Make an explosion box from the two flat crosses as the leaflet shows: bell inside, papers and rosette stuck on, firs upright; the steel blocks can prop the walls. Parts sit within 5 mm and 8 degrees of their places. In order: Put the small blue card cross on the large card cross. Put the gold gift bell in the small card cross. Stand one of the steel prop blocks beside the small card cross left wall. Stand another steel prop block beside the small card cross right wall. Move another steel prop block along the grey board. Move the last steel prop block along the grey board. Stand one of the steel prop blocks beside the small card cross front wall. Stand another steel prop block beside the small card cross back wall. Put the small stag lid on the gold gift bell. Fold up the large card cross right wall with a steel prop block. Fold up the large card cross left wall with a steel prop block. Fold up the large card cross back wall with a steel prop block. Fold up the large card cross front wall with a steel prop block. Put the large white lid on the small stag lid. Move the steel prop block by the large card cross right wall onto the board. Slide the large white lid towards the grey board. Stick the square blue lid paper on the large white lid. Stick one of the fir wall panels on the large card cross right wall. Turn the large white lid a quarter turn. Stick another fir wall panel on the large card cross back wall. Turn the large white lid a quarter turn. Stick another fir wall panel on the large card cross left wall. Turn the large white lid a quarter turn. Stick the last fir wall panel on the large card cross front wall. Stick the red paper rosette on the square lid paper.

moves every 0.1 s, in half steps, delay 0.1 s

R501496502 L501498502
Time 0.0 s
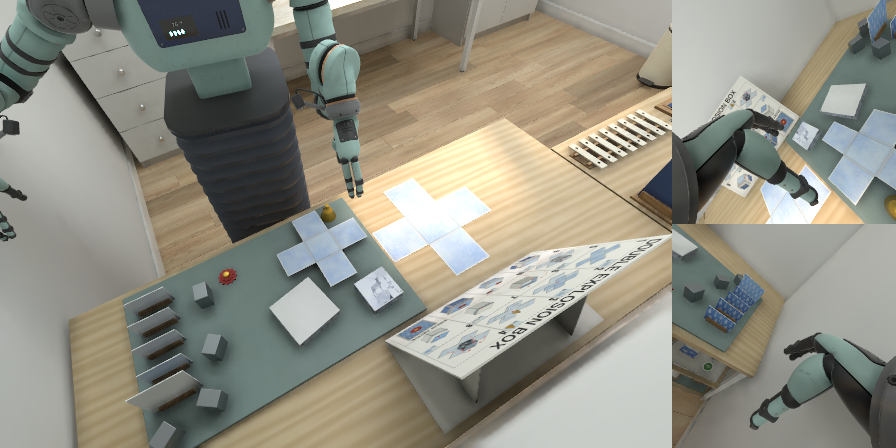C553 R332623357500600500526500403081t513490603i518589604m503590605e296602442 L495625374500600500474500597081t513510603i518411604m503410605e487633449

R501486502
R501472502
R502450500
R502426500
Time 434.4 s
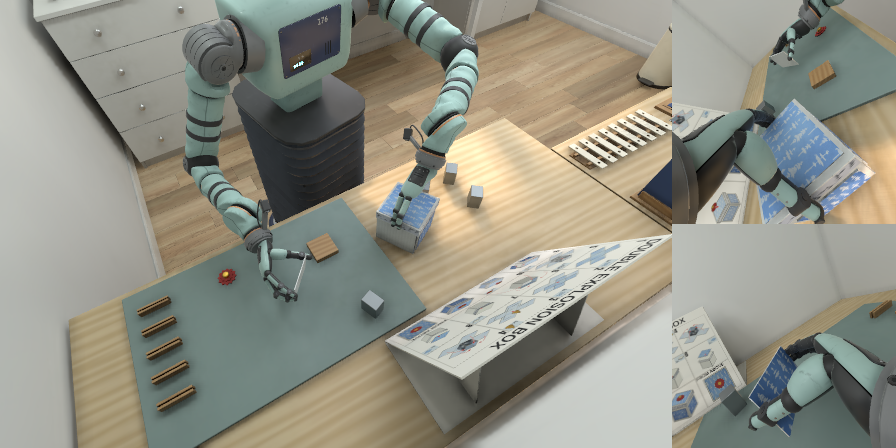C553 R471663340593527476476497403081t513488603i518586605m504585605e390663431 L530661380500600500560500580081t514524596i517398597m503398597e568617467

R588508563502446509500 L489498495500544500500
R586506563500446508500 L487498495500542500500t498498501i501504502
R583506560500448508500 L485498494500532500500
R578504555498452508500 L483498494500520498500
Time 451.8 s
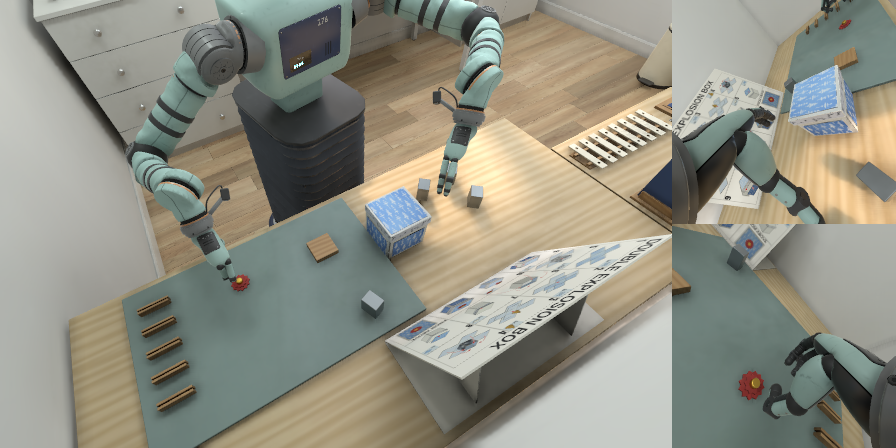C553 R428665345500600500548500412020t514517591i514562591m505537562e369642417 L552646392500600500536500593081t513530590i518392591m503392593e583608484

hold
hold
R501510502
R501528502498500500500e516522512
R503542503e520530519
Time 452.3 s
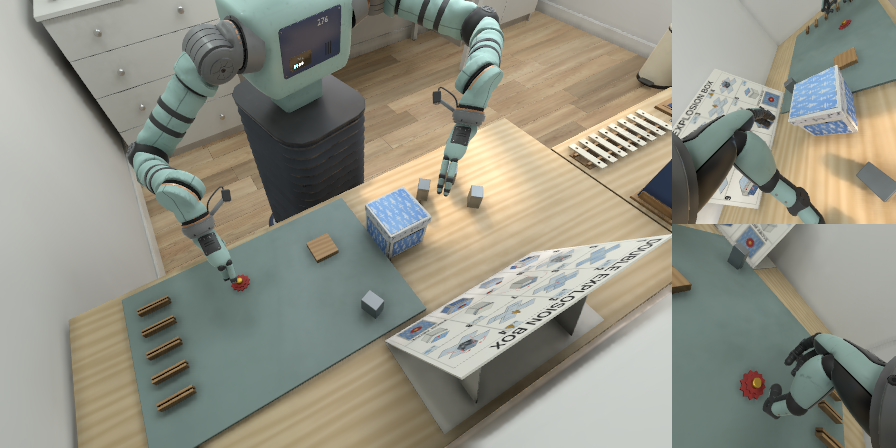C553 R428667345500600500548500412020t514517591i514562591m505537562e369643418 L552646392500600500536500593081t513530590i518392591m503392593e583608483

R503548503
R501544502
R501534502
R499524504
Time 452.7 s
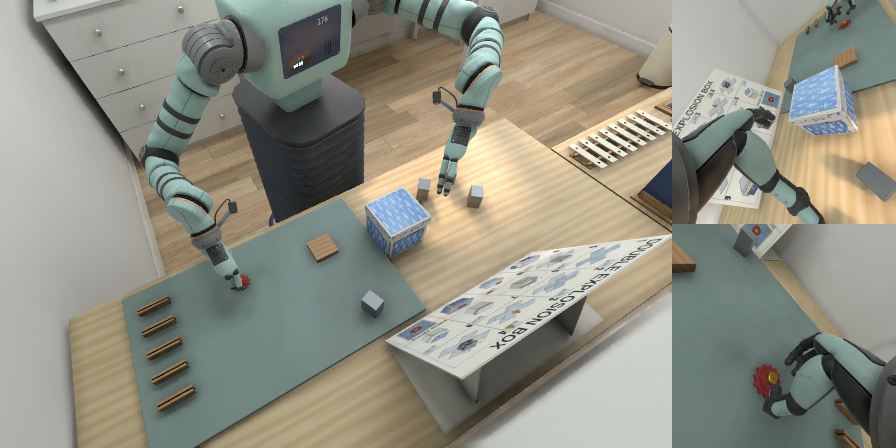C553 R429677345500600500548500412020t514517591i514562591m505537562e373649422 L552646392500600500536500593081t513530590i518392591m503392593e583608484

R499516504
R501508502
hold
hold
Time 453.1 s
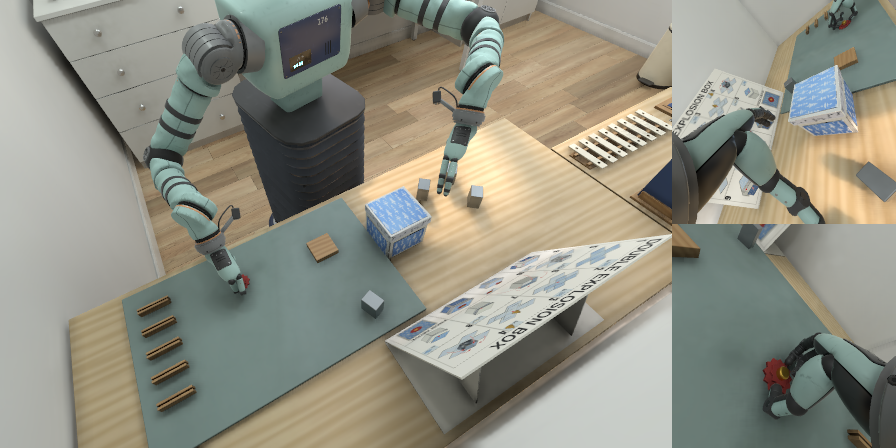C553 R429682345500600500548500412020t514517591i514562591m505537562e374650424 L552646392500600500536500593081t513530590i518392591m503392593e583608484

R500498502t500503500i500498501
Rt500505500i500496501
Ri500495501
Rt500499500i501495500
Ri500499500
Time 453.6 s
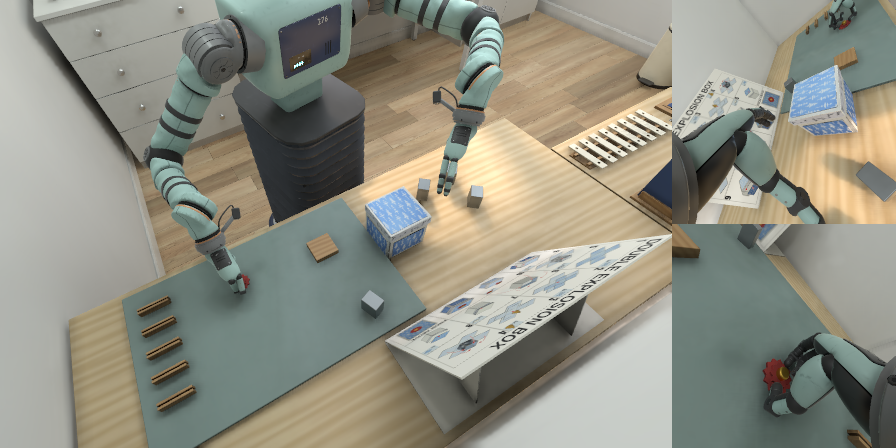C553 R429682345500600499548499412016t514519591i514558592m505537562e374650424 L552646392500600500536501593081t513530590i518392591m503392593e583608484

Rt500502499i500498499m500500499
Rt500504499i500497499m500500497
hold
Rt500505499i500496499m500500497
Rm500500497
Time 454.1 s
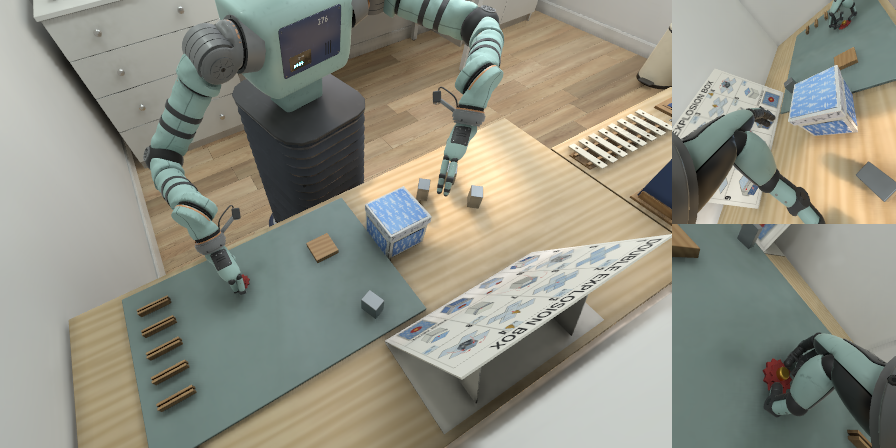C553 R429682345500600499548499412016t514519591i514558591m505537560e374650424 L552646392500600500536500593081t513530590i518392591m503392593e583608484

hold
Rm500500497
hold
hold
R500494502m500500498
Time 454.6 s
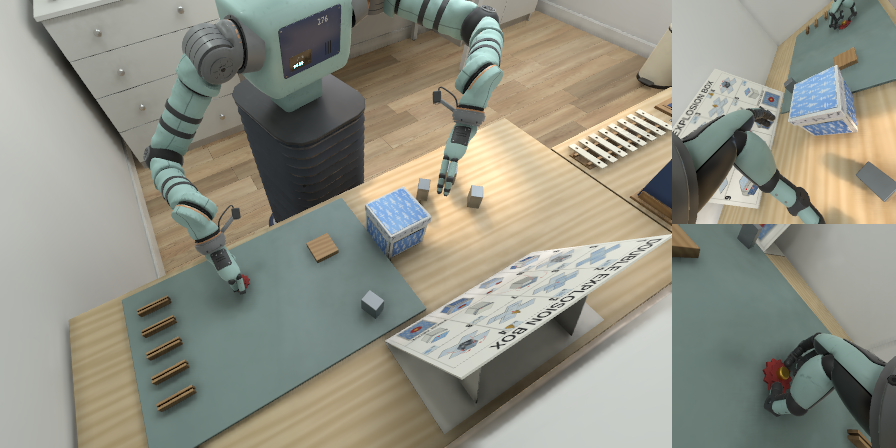C553 R429682345500600500548500412016t514519591i514558591m505537556e374650424 L552646392500600500536501593081t513530590i518392591m503392593e583608484

R500488502
R500484502
R500484502
R501484502
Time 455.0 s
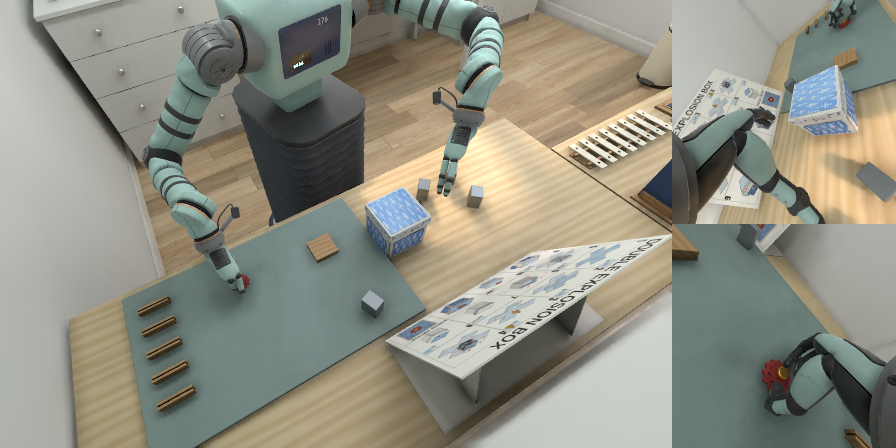C553 R429680345500600500548500412015t514520591i514558592m505537554e373650423 L552646392500600500536500593081t513530590i518392591m503392593e583608484

R501486502
R500490502
hold
hold
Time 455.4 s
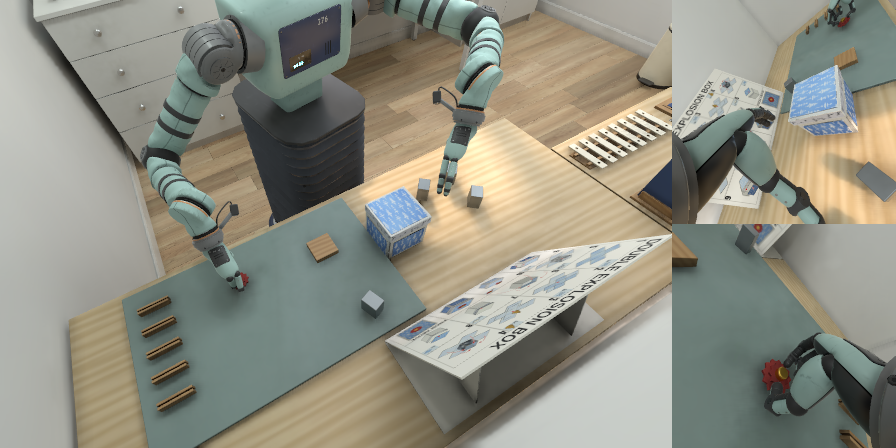C553 R429678345500600500548500412015t514520591i514558592m505537554e373649422 L552646392500600500536500593081t513530590i518392591m503392593e583608484

hold
hold
R519494508
R540494515
R555494519e530520486
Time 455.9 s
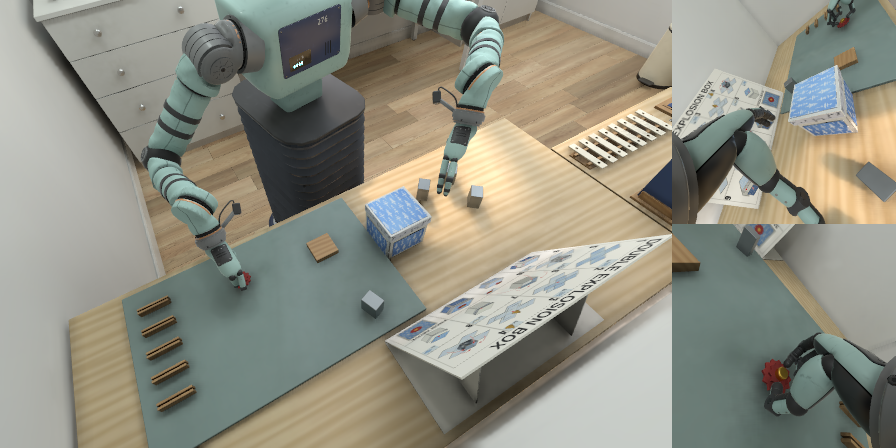C553 R432678346500600500548500412015t514520591i514558592m505537554e373649422 L552646392500600500536500593081t513530590i518392591m503392593e583608484

R563492521e537522484
R567492522e539520480
R567492522e541518481
R565492521e543520481
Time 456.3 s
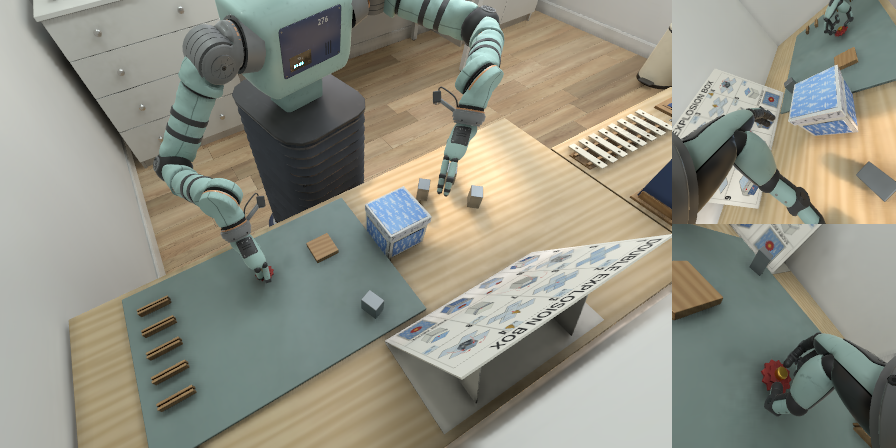C553 R445677350500600499548500412015t514520591i514558592m505537554e380653419 L552646392500600500536500593081t513530590i518392591m503392593e583608483

R563492521
R553494518
R538494515
R521496509
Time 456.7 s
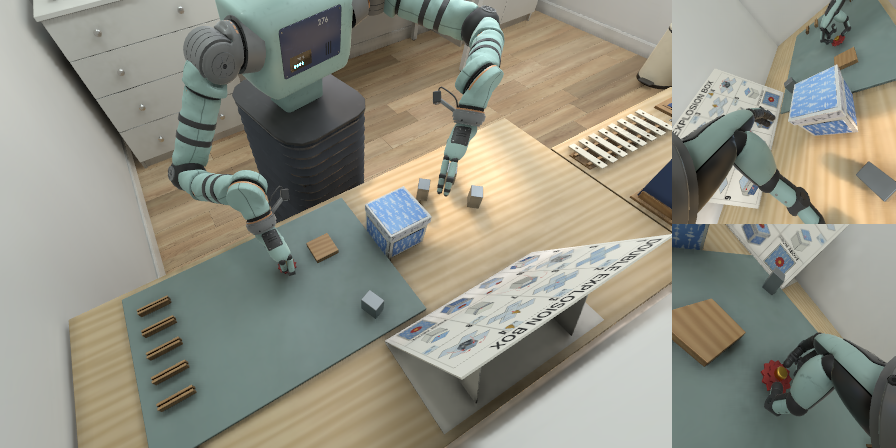C553 R458676353500600499548500412015t514520591i514558592m505537554e389657415 L552646392500600500536500593081t513530590i518392591m503392593e583608484

hold
R500496502
hold
hold
R500506502t501509497i501492497m500500501
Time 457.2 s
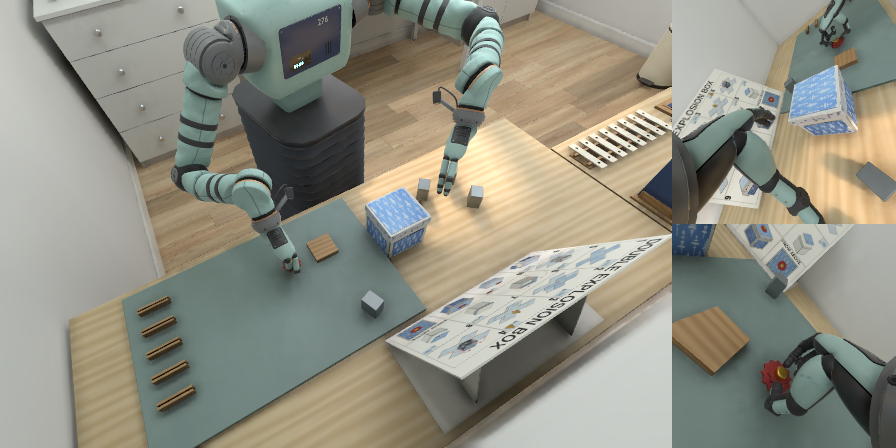C553 R460676354500600500548500412015t514520591i514558592m505537554e391658414 L552646392500600500536500593081t513530590i518392591m503392593e583608484

R500516502t502515494i503485493
R500518502t503520491i504481490m500501500
R500516502m500501499
R499510504t502521490
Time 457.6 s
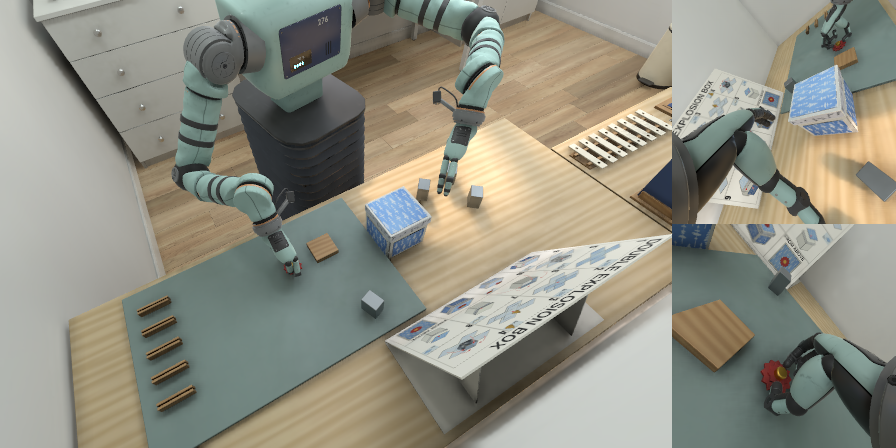C553 R460680354500600500548500412015t514520591i514557591m505537555e391658416 L552646392500600500536500593081t513530590i518392591m503392593e583608484

R499506504t501517493i503485493m500500499
R500506502t500506498i501494498m500499500
Rt500499500i500501500m500500501
Rt500498500m500500501
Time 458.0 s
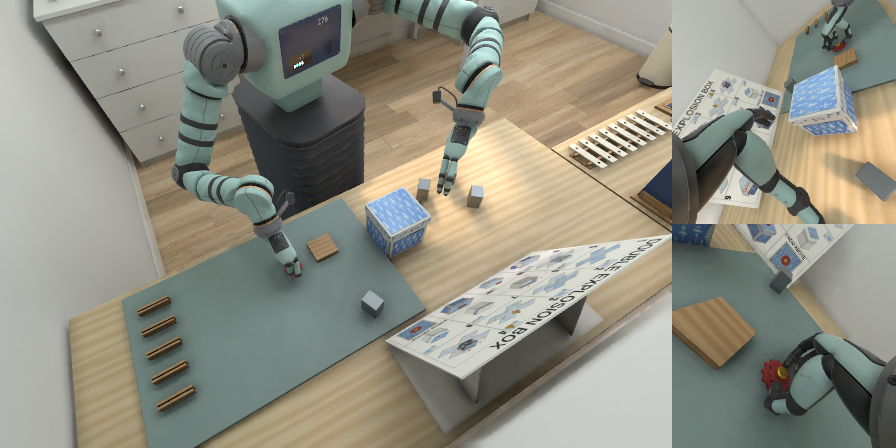C553 R460681354500600499548499412015t514520591i514557591m505537554e391659416 L552646393500600499536501593081t513530590i518392591m503392593e583608484

Rt500497500i500502500
Rt500496500i500503500
Ri499504500
Rt499497500
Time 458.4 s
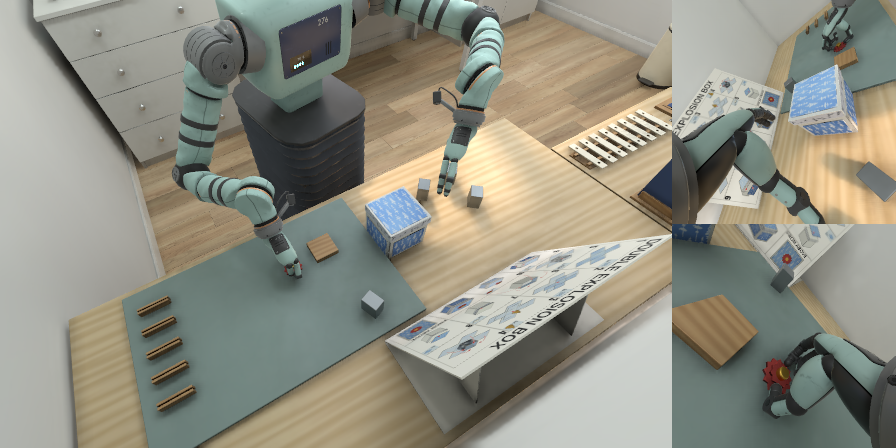C553 R460682354500600500548500412019t514517591i514560591m505538555e391659417 L552646392500600500536500593081t513530590i518392591m503392593e583608484

hold
Rt500499500
R500498502
Rt500502500m500499508
Ri500498500
Rt500505499i501496499m500499504
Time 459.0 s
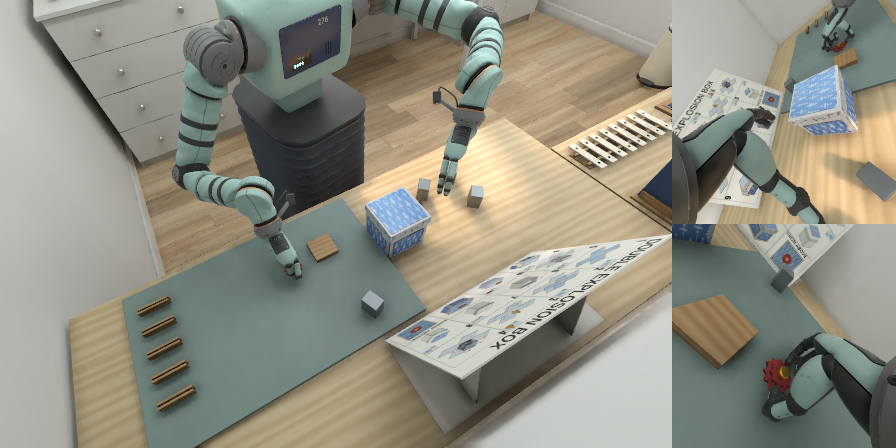C553 R460682354500600499548499412022t514515591i514562591m505537556e391659417 L552646392500600500536501593081t513530590i518392591m503392593e583608484

Rt500506499i501494499m500500497
Rt500504499i500497499m500500497
Rt500498500i499504501m500500502
Rt500497501m500500504
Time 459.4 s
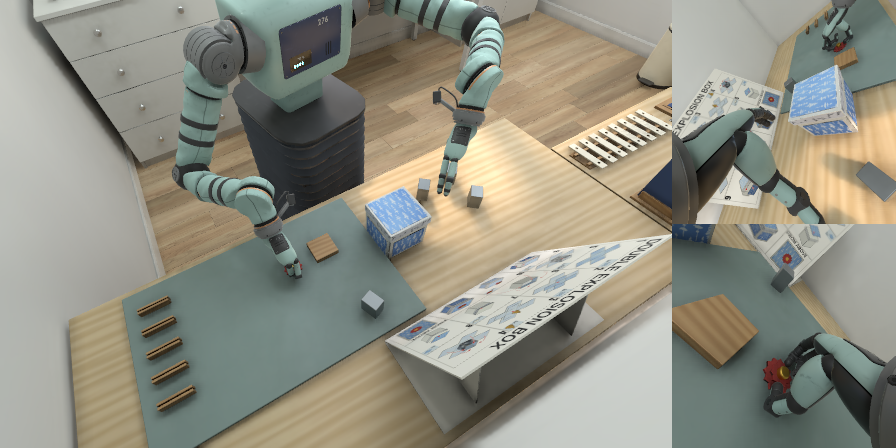C553 R460682354500600500548500412016t514519590i514558590m505536558e391659417 L552646392500600500536500593081t513530590i518392591m503392593e583608484

Rt500497501i499505502
hold
hold
hold
R501500502t500503500i500498501
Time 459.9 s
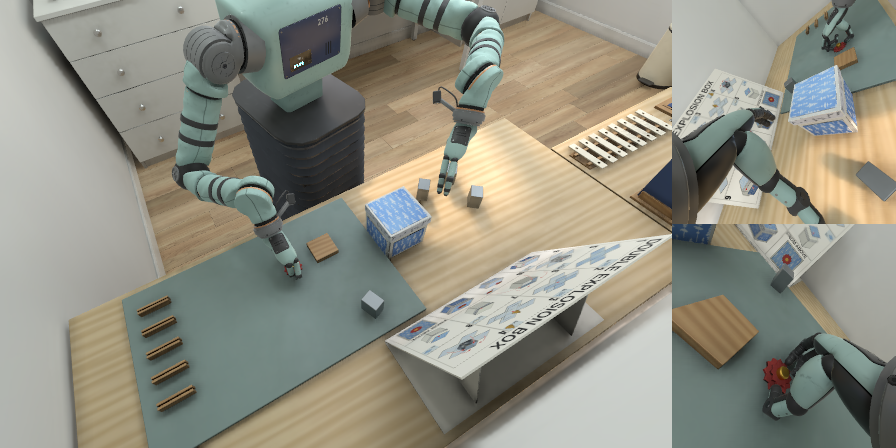C553 R460681354500600499548499412021t514516591i514562592m505536562e391659417 L552646392500600500536501593081t513530590i518392591m503392593e583608484

Rt501505500i501495500
hold
R500500502i501495500
Rt500498500i500499500
Rt500501499i500498499m500500499
Rt499502499i500497499m500500497
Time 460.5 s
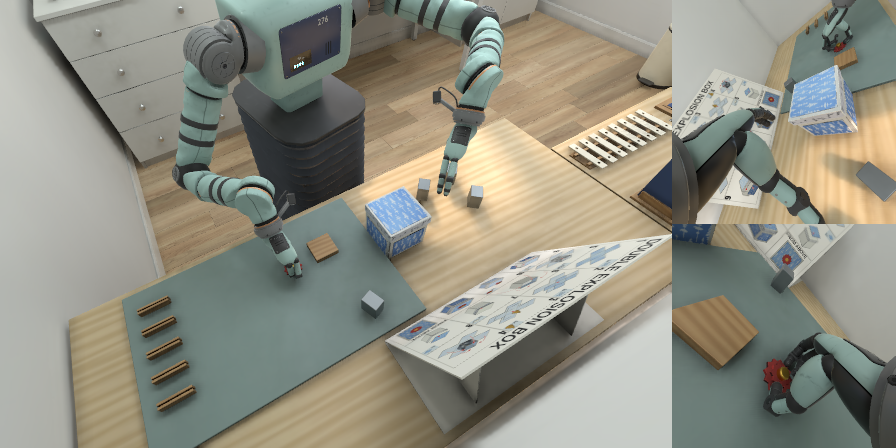C553 R460682354500600499548499412016t514518591i514558591m505536562e391659417 L552646392500600500536501593081t513530590i518392591m503392593e583608484

Rt500503499
Rt500504499i500496499m500500497
Rm500500497
hold
Rm500500497
hold
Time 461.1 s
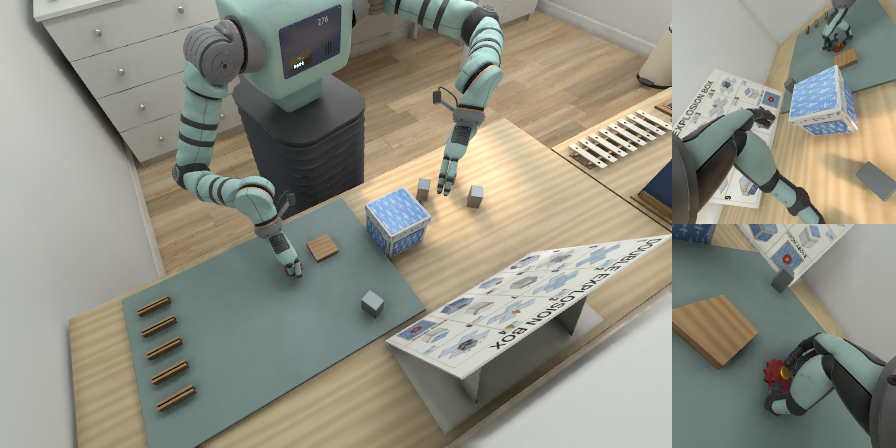C553 R460682354500600499548499412015t514520590i514558591m505537557e391659417 L552646392500600500536501593081t513530590i518392591m503392593e583608484

R500498502
R500492502m500501498
R500486502
R503478505
R508468508
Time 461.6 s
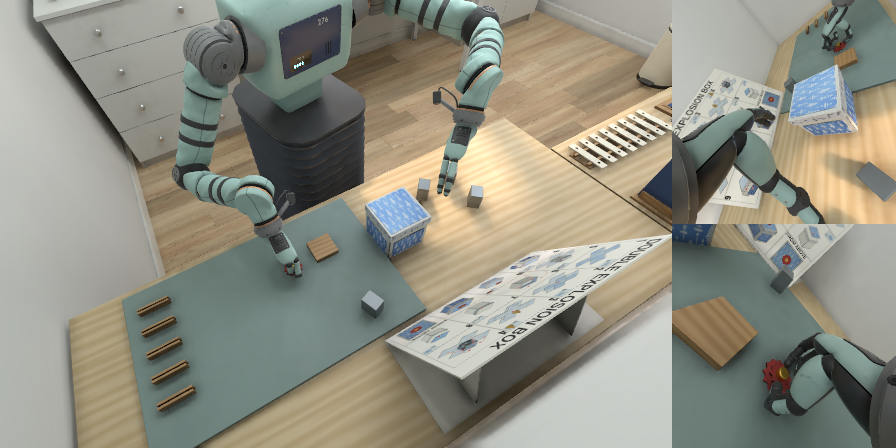C553 R460681354500600500548500412015t514520591i514558591m505537554e391659416 L552646392500600500536500593081t513530590i518392591m503392593e583608484

R520448513
R529432515
R543428518
R555434521500498500500
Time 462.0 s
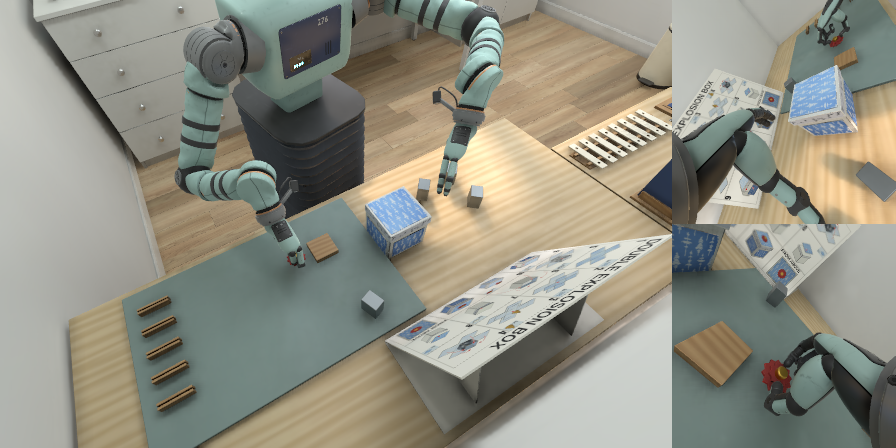C553 R464671356500600499548499412015t514520590i514558591m505538554e395658412 L552646392500600500536500593081t513530590i518392591m503392593e583608484

R573444521500494500500
R589454523500492502500
R597458523502490500500t500504499i500495499
R599460523500490500500
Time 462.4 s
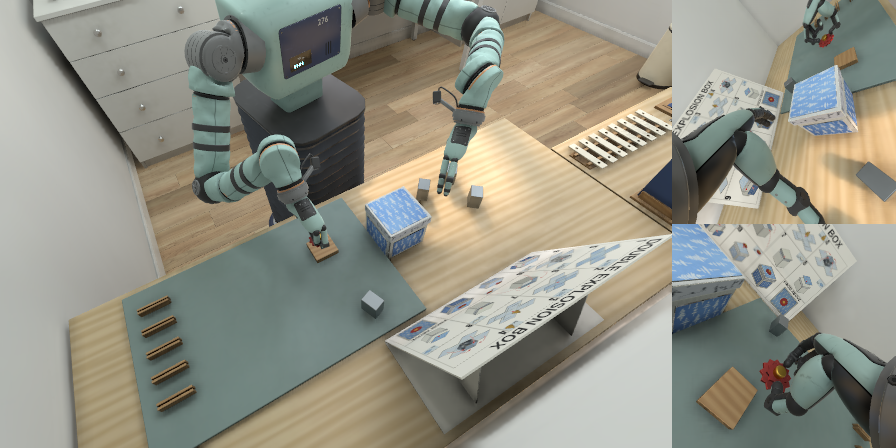C553 R480659360500600499551499414015t514520590i514557591m505538554e411657402 L552646392500600500536500593081t513530590i518392591m503392593e583608484

R597464526500492500500
R592470528500492498500
R585480532
R578490536
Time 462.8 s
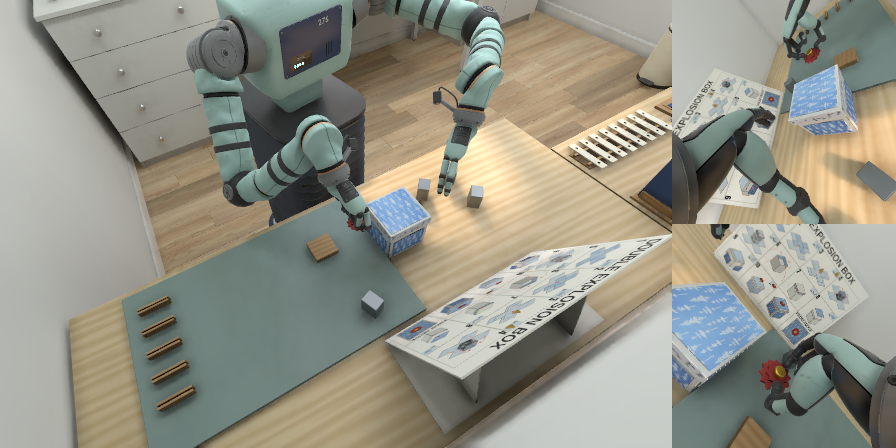C553 R501652365500600500556500417015t514520591i514557592m505538554e432654397 L552646392500600500536500593081t513530590i518392591m503392593e584608484

R574498542
R571502541
R554502533
R535500525
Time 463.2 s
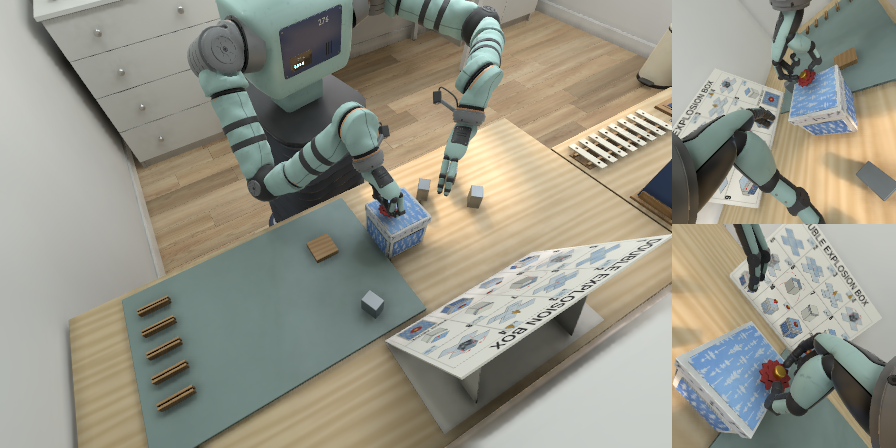C553 R519651373500600500557500418015t514520591i514557592m505538554e446652399 L552646393500600500536501593081t513530590i518392591m503392593e584608484

R517500514
Rt500502499i500497499m500500501
hold
Rm500499502
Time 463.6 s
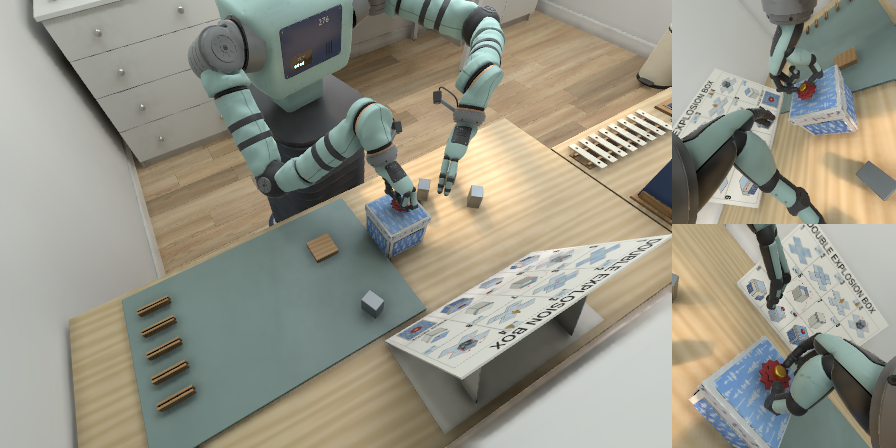C553 R524652376500600500557500418015t514520591i514557592m505538554e450651400 L552646393500600500536501593081t513530590i518392591m503392593e584608484

hold
hold
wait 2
R496496499
hold
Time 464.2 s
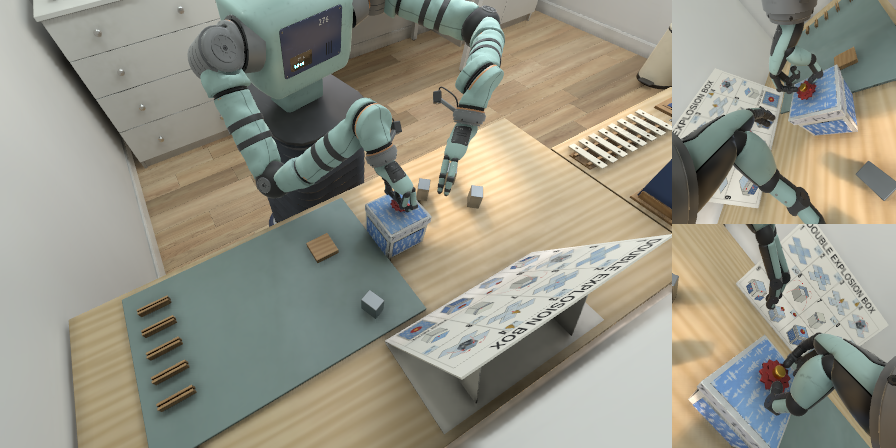C553 R524652376500600500557500418014t514520591i514557592m505537556e450651400 L552646393500600500536501593081t513530590i518392591m503392593e584608484

hold
hold
R494506501
R490514500
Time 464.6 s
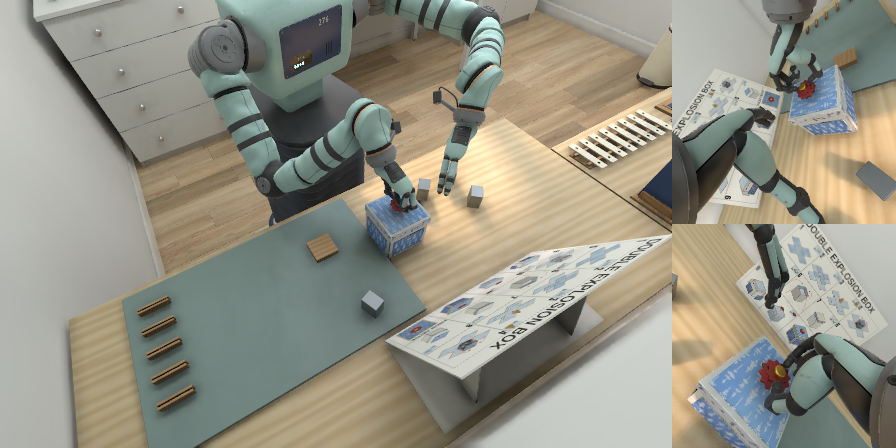C553 R523652376500600500557500418014t514520591i514557592m505537556e450651400 L552646393500600500536501593081t513530590i518392591m503392593e584608484

R492514500
R494514501
R496512499
R498510500
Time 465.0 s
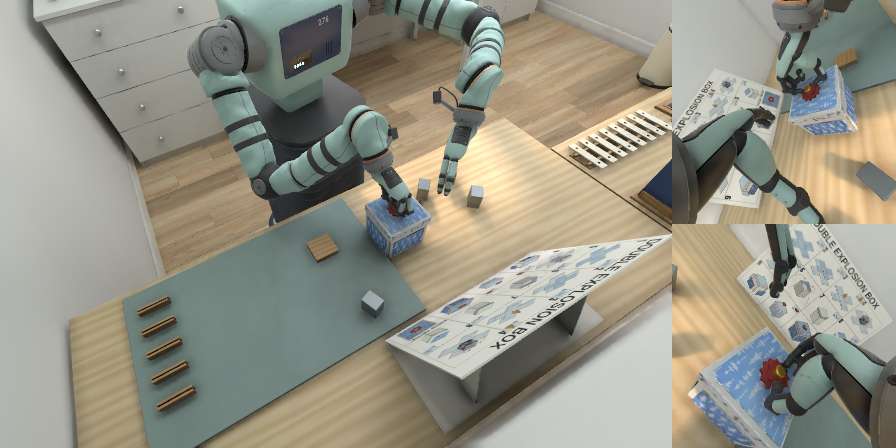C553 R522656375500600500557500418014t514520591i514557592m505537556e446653400 L552646392500600500536501593081t513530590i518392591m503392593e584608484

hold
R500504502500500502500
Ri501496499m500500501
hold
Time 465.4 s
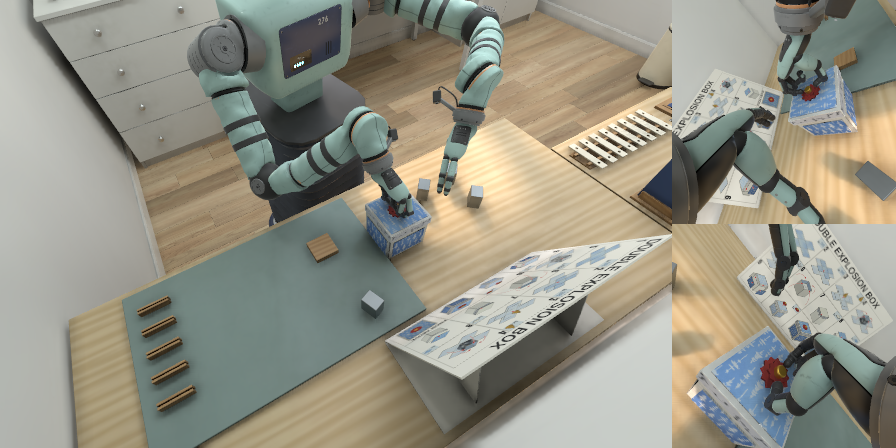C553 R522657375500600499557499418014t514520590i514558591m505537556e446653400 L552646393500600499536501593081t513530590i518392591m503392593e583608484

Rt500503500m500501500
Rt500503499i501495498m500501499
Rm500501498
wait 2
R498500501t500502500i500497500
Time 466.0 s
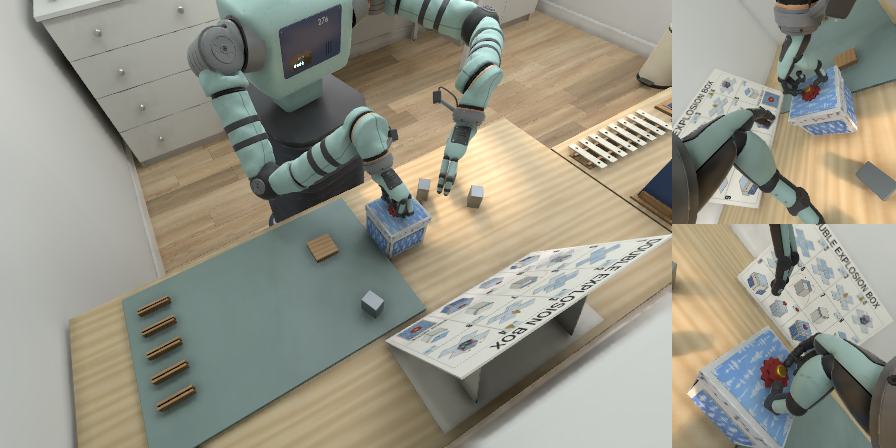C553 R522657375500600499557499418015t514520590i514558591m505538555e446653400 L552646393500600500536501593081t513530590i518392591m503392593e583608484

R498496501t500500501i500499500m500500501
Rt500499500i500501500
Rt500498500i500502500
R498496501t500497500i500503500
Rt500496500i500504500
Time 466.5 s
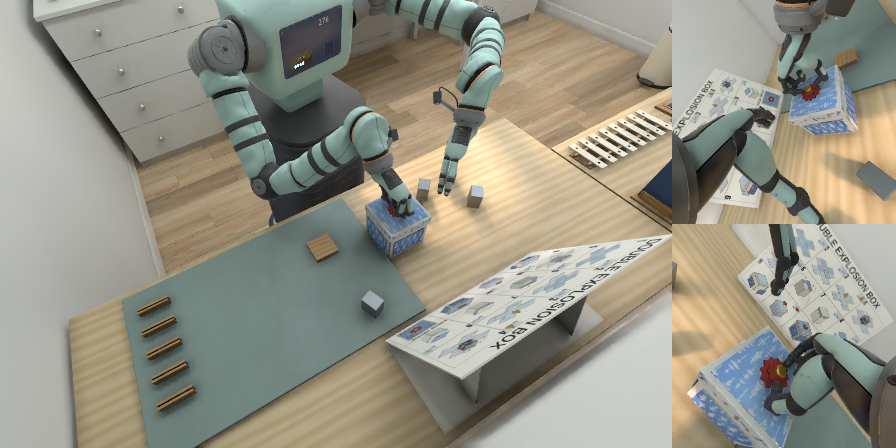C553 R522657375500600499557500418016t514519591i514558591m505538556e446653400 L553646392500600500536501593081t513530590i518392591m503392593e584608484

R500496502t499494500i499507500m500499503
R500494502t499495500m500499504
R500482502m500500504
R498470501m500500504
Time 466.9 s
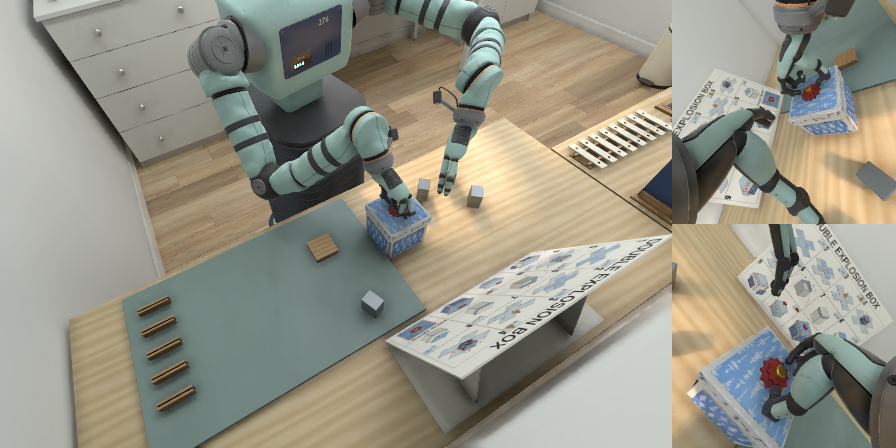C553 R522656375500600499557500418025t514514591i514565591m505537558e446653400 L552646393500600500536501593081t513530590i518392591m503392593e584608484

R493462503
R485458503i500501500
R469452503e508496500
R454446506e498492491
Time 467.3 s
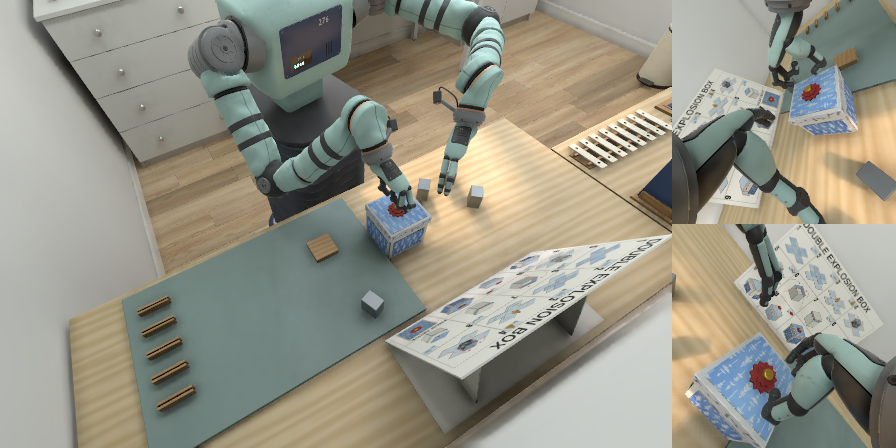C553 R521649375500600499557500418027t513512591i513566591m505537562e450652401 L552646393500600500536501593081t513530590i518392591m503392593e584608484

R447446506e495490487
R448446504500500500500e460458431
R452450503e429426391
R456462502e433420407
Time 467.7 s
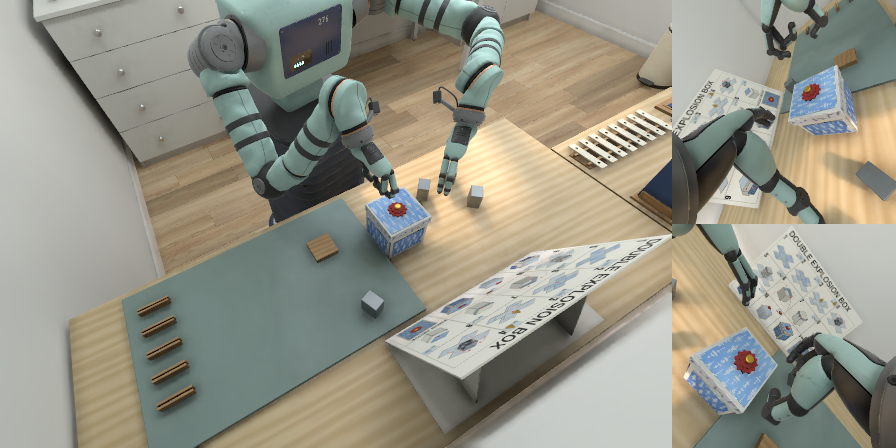C553 R511638377501600499557499418027t513512591i513567591m505537562e446648395 L552646393500600499536501593081t513530590i518392591m503392593e583608484

R469474503e456440443
R485486505e481470475
Re497492495
hold
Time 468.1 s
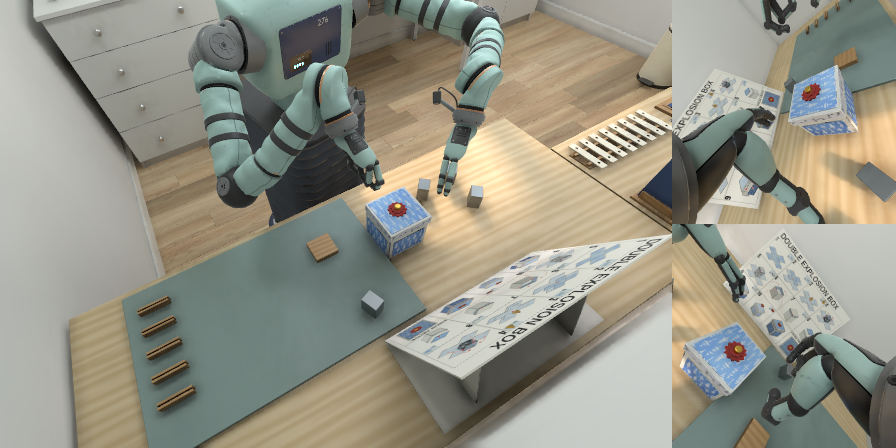C553 R504633377500600499557499418027t513512591i513567591m505537562e435635381 L552646392500600500536500593081t513530590i518392591m503392593e584608484

hold
hold
hold
hold
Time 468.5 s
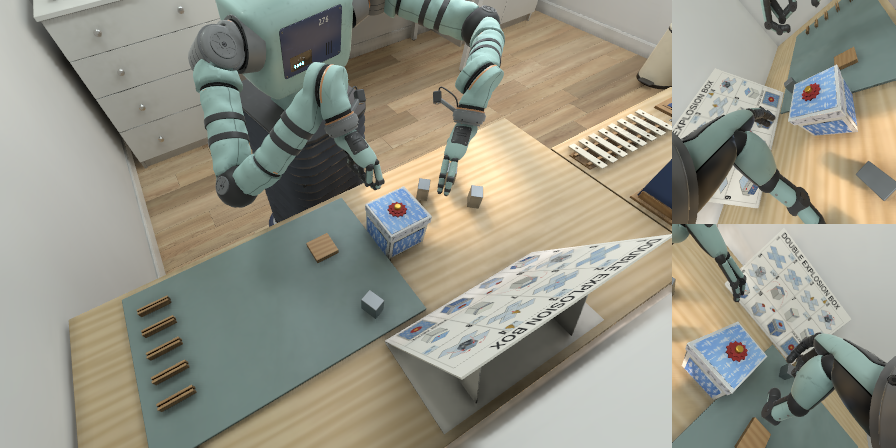C553 R504633377500600500557500418027t513512591i513567591m505537562e435635381 L552646392500600500536501593081t513530590i518392591m503392593e584608484

hold
hold
hold
hold
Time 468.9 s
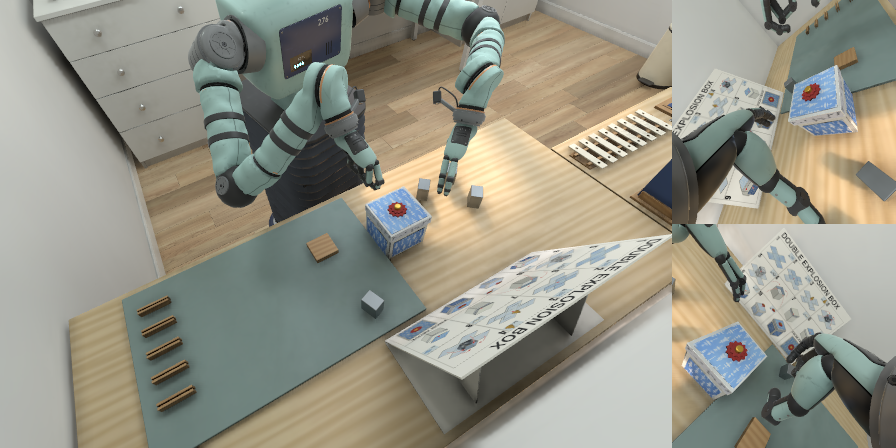C553 R504633377500600500557500418027t513512591i513567591m505537562e435635381 L552646392500600500536501593081t513530590i518392591m503392593e584608484

hold
hold
hold
hold
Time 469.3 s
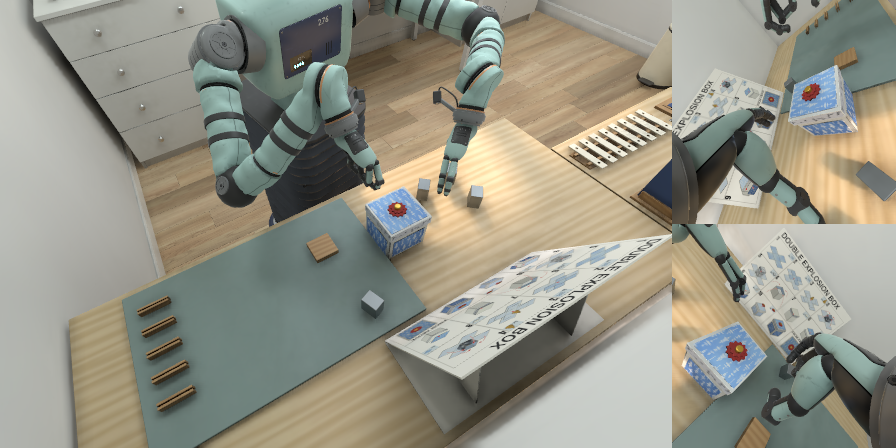C553 R504633377500600500557500418027t513512591i513567591m505537562e435635381 L552646392500600500536501593081t513530590i518392591m503392593e584608484

done
